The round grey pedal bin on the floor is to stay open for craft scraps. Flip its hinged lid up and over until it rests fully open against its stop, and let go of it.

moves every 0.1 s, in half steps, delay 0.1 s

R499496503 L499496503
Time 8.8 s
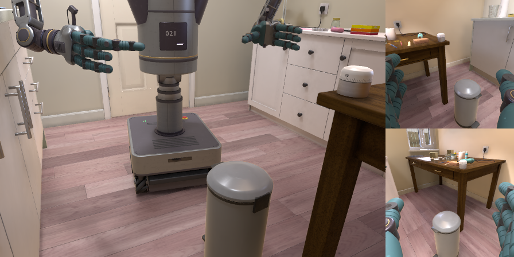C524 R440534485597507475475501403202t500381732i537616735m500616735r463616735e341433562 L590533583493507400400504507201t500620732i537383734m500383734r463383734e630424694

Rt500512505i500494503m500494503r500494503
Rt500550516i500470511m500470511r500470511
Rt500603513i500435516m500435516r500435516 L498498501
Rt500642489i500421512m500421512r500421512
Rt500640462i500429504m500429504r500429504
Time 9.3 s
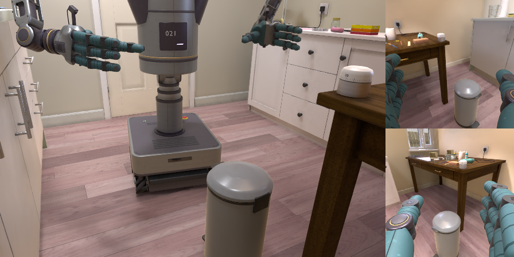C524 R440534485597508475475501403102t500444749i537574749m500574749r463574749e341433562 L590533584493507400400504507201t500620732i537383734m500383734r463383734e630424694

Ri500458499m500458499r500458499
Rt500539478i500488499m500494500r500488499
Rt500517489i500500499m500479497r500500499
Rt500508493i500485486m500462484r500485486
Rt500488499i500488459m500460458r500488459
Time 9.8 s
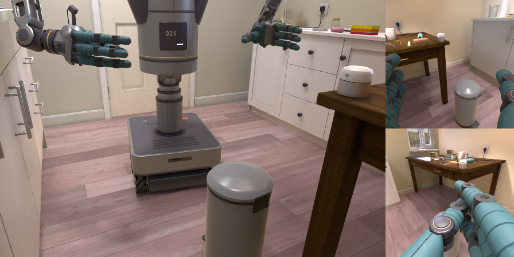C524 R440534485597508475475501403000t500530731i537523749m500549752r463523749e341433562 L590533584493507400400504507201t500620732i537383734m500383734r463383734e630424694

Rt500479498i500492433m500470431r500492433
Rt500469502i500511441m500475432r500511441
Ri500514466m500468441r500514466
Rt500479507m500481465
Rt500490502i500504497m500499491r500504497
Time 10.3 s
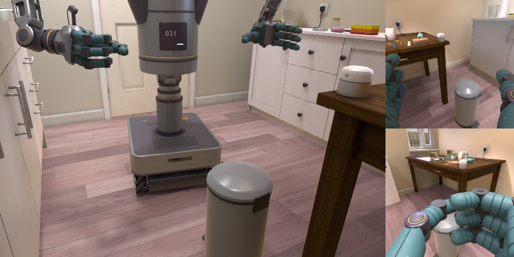C524 R440534485597508475475501403000t500504729i537515675m500519678r463515675e341433562 L590533584493507400400504507201t500620732i537383734m500383734r463383734e630424694

Rt500496501m500501498
R505502504499500503500t500498502i500501499r500501499
R513510508497498507500m500499499
R531526517493496515500t500501501m500499499
R550544526489494522500m500499499
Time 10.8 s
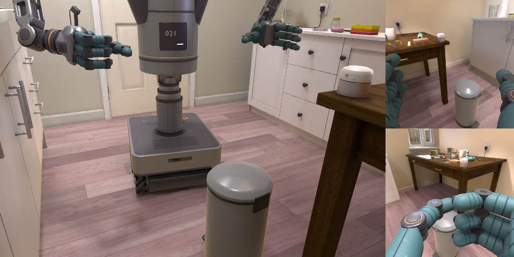C524 R442536486597510476476499403000t500498731i537518673m500520674r463518673e341433562 L590533584493507400400504507201t500620732i537383734m500383734r463383734e630424694

R566556532486494529500m500499500
R573562535487492534500m500499500
R574566536486492536500
R577568537486492539500t500501501m500499499
R575570538486492539500
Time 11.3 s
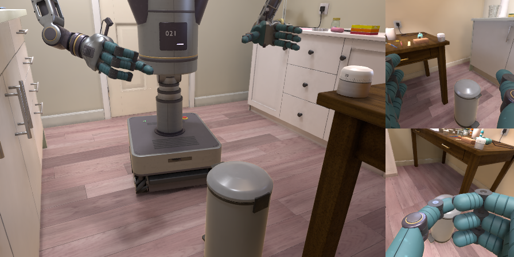C524 R459553494593531479484482403000t500499731i537518673m500519674r463518673e347430558 L590533583494507400400504507201t500620732i537383734m500383734r463383734e630424694

R576568535487492538500
R574572533487492538500m500499500e534510476
R576572532485492537500e531526478
R564562529487494534500e516540489
R546550524491496526500e496552501
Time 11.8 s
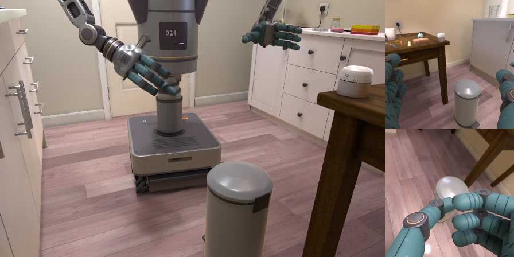C524 R478574502581556480500466406000t500500732i537518673m500518673r463518673e354433552 L590533584494507400400504507201t500620732i537383734m500383734r463383734e630424694

R533536516492496520500e471570518
R532528514493496517500e451604539
R534540518494496519500e447648554
R538538513491498518500e461658556
R538546513489498520500e495632535
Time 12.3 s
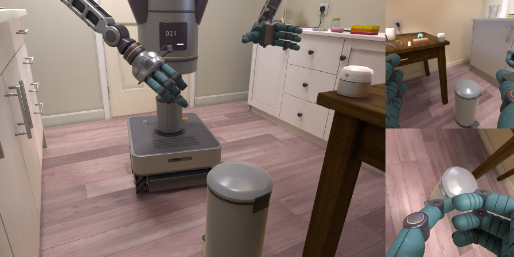C524 R489585507570569480511462408000t500500732i537518673m500518673r463518673e348454558 L590533584494507400400504507201t500620732i537383734m500383734r463383734e630424694

R544552511488498521500e523614518
R556568517487496526500e552614505 L498498501
R565580520486494532500e579612494
R568588521482494534500
R567592519481494535500
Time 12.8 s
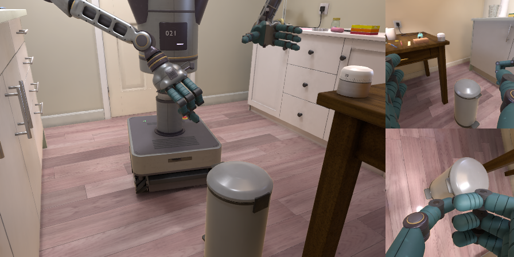C524 R501603510554581476526457414000t500500732i537518673m500518673r463518673e357482560 L590533584494507400400504507201t500620732i537383734m500383734r463383734e630424694

R562596515482494537500e630572473 L498496501
R558596511484494536500e638562477
R547594504484494533500e634552482
R536582499486494529500
R522562497490496521500e600508482
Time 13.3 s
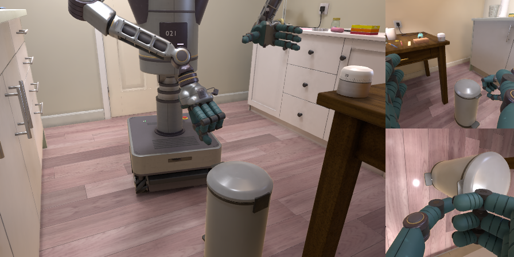C524 R515628511531589467544456422000t500500732i537518673m500518673r463518673e388498554 L590533584494507400400504507201t500620732i537383734m500383734r463383734e630424694

R512536496492498513500e572488481
R502512496e537486487
hold
hold
hold
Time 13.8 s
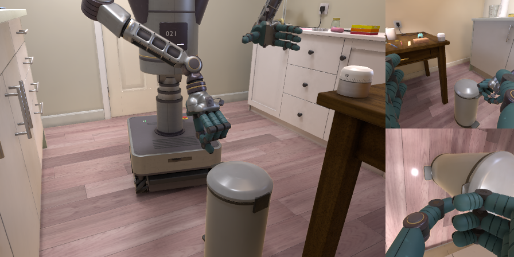C524 R517635510524590463549456425000t500500732i537518673m500518673r463518673e403498550 L590533584494507400400504507201t500620732i537383734m500383734r463383734e630424694

R498498501
hold
R497496502
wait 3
R501508494500498500500
R502522489
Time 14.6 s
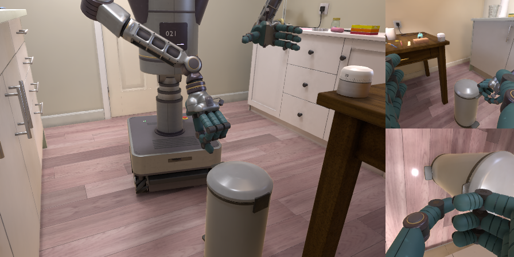C524 R517635510524590463549456425000t500500732i537518673m500518673r463518673e403497550 L590533584493507400400504507201t500620732i537383734m500383734r463383734e630424694

R505538482500498500500
R504546478500498500500e544500496 L498496501
R506548477e549500497
R508544477499498498500e542510505
R512536479e537520511
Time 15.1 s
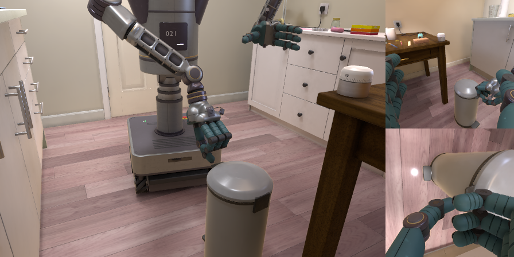C524 R519645505524590464550457425000t500500732i537518673m500518673r463518673e411498550 L590533584494507400400504507201t500620732i537383734m500383734r463383734e630424694

R514526475
R519512472e548496499
R518498470e550476487
R513476476e530470484
R503460491e503470483
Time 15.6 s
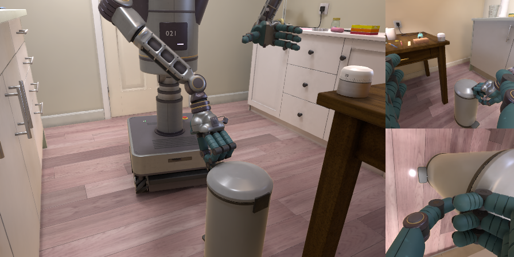C524 R523651498525590464551456426000t500500732i537518673m500518673r463518673e422499550 L590533584494507400400504507201t500620732i537383734m500383734r463383734e630424694

R501448497499500498500e487470485
R503440498e481468484
R505430494496498498500t500501499
R506418488496500498500
R511406480496500498500e484444477
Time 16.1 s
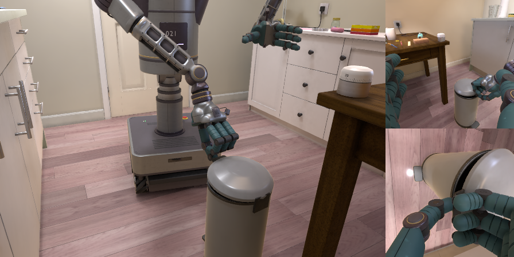C524 R524639496526589462550454427000t500499733i537518673m500518673r463518673e418490546 L590533584493507400400504507201t500620732i537383734m500383734r463383734e630424694

R517394471498500497500e488438476
R521392464495500496500e494436477
R526392457495500496500e502436479
R532400451495500496500e513440481
R536402443495500496500e519446485
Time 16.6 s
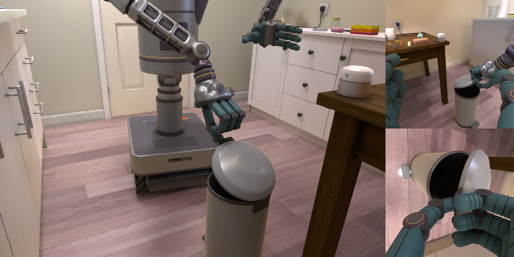C524 R529614489529586458549449429000t500499732i537518673m500518673r463518673e414475540 L590533584493507400400504507201t500620732i537383734m500383734r463383734e630424694

R540412435495500496500t500502499e532452487
R543418429495500496500e539456490
R547428424495500496500e544466494
R550436421494500495500e549478497
R552446417492500496500e556490503
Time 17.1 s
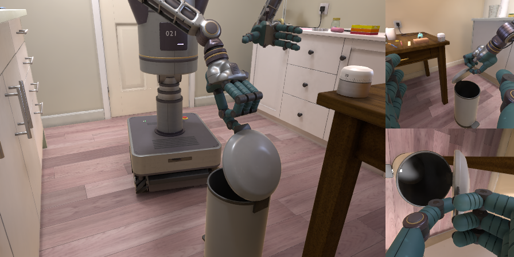C524 R540593472531584455547446431000t500500732i537518673m500518673r463518673e422462537 L590533584493507400400504507201t500620732i537383734m500383734r463383734e630424694

R551454416492500496500t500502499e558500506
R545468425492500496500e559510508
R539478434e554518511
R531486447492500496500
R525492456
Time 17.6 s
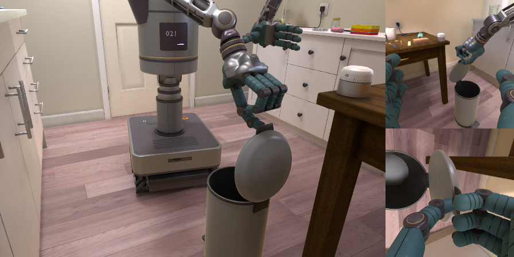C524 R553583452533582453546442433000t500500732i537518673m500518673r463518673e436461538 L590533584494507400400504507201t500620732i537383734m500383734r463383734e630424694

R518498466t500500501
R515498473495500496500t500499500
R510498479
R505500487t500499500
R503500493
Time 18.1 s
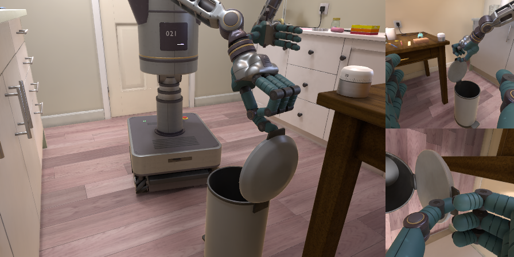C524 R559582443535580451545440434000t500501731i537518673m500518673r463518673e445464540 L590533584494507400400504507201t500620732i537383734m500383734r463383734e630424694

R499498498497502499500
hold
R496498501497500499500
Rt500499501
hold
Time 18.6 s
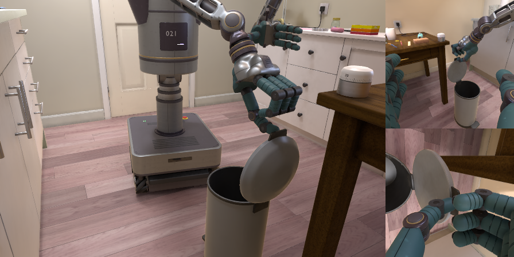C524 R560582442535579450545439435000t500500731i537518673m500518673r463518673e446465541 L590533584493507400400504507201t500620732i537383734m500383734r463383734e630424694

R500496500
R502498496
R504498492
R503498493
hold
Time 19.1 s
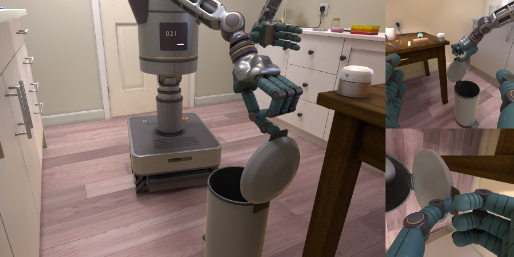C524 R560582440535579449545438435000t500501732i537518673m500518673r463518673e447465541 L590533584493507400400504507201t500620732i537383734m500383734r463383734e630424694

hold
Rt500498501
hold
R492496510501500502500
R484492526503500501500
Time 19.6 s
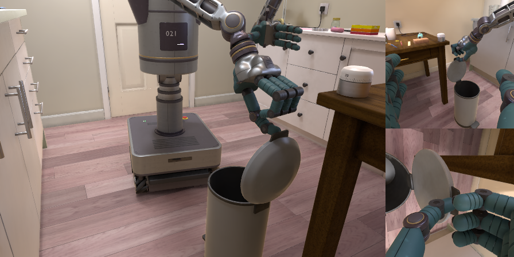C524 R560582440535579449545438435000t500501732i537518673m500518673r463518673e447465541 L590533584493507400400504507201t500620732i537383734m500383734r463383734e630424694

R470484548504500502500
R455474565508500504500e440464481
R448462583511500505500t500501500e432452479
R442454589512500506500e431444482
R442448589513500508500e439438486
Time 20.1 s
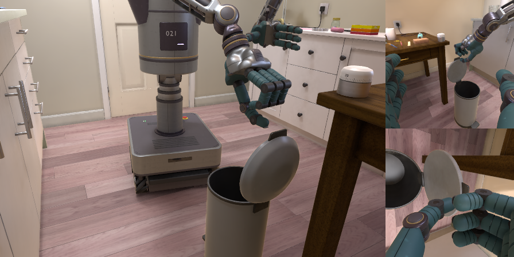C524 R552578453533581452546442433000t500499732i537518673m500518673r463518673e434457537 L590533584493507400400504507201t500620732i537383734m500383734r463383734e630424694

R445444585514500510500e445436492
R449440577514500510500e455436495
R456444567513500508500e463442496
R468456549512500506500e480460499
R480470531509500506500
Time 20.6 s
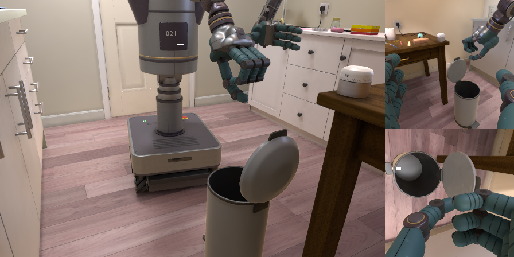C524 R539565473529586457548449429000t500500732i537518673m500518673r463518673e418440535 L590533584493507400400504507201t500620732i537383734m500383734r463383734e630424694

R489484515
hold
hold
hold
R497496502
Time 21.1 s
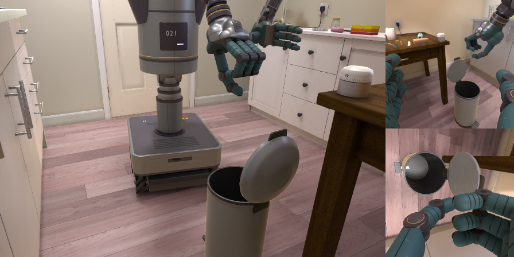C524 R536562477526588460549452427000t500500732i537518673m500518673r463518673e416436535 L590533583493507400400504507201t500620732i537383734m500383734r463383734e630424694

hold
R497496502
R497494502
hold
hold
hold
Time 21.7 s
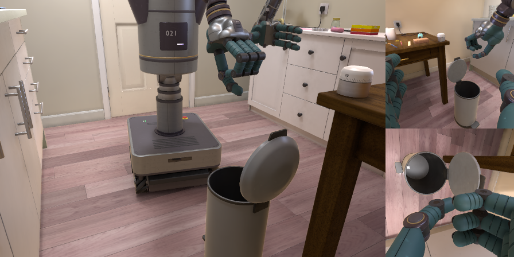C524 R536562478526588461549453427000t500500732i537518673m500518673r463518673e416436535 L590533584493507400400504507201t500620732i537383734m500383734r463383734e630424694

hold
hold
hold
hold
hold
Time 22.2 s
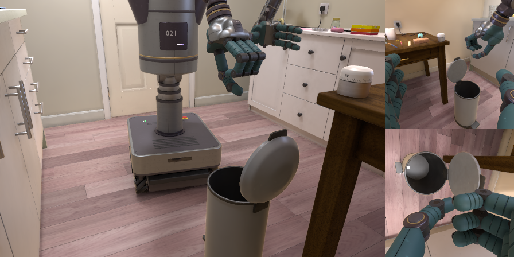C524 R536562478526588461549453427000t500500732i537518673m500518673r463518673e416436535 L590533584493507400400504507201t500620732i537383734m500383734r463383734e630424694

hold
hold
hold
hold
hold
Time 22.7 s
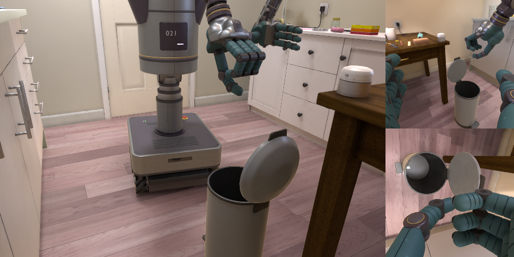C524 R536562478526588461549453427000t500500732i537518673m500518673r463518673e416436535 L590533584493507400400504507201t500620732i537383734m500383734r463383734e630424694

done
